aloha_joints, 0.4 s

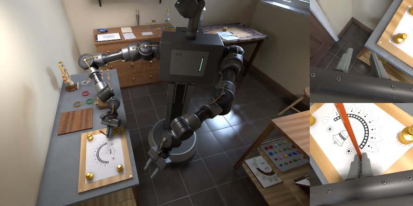R joints 51 77 -88 121 -19 -48 109, 470 -452 38, 64 -10 -76, -15 -99 0, 5. L joints 82 -13 -100 46 -43 -8 -79, 681 -160 100, 42 -42 -80, -71 -70 0, 42. Torso joints 748. Base. Camera 989 -110 883, -71 -7 -70, -12 99 1
[1.429, -0.221, -1.749, 0.801, -0.744, -0.143, -1.373, 0.38, 0.891, 1.346, -1.539, 2.115, -0.337, -0.840, 1.909, 0.05, 0.748, 0.000, 0.000, 0.000]

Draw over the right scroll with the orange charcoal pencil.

[1.429, -0.220, -1.749, 0.803, -0.744, -0.144, -1.372, 0.38, 0.914, 1.324, -1.524, 2.118, -0.403, -0.851, 1.957, 0.00, 0.747, 0.000, 0.000, 0.000]
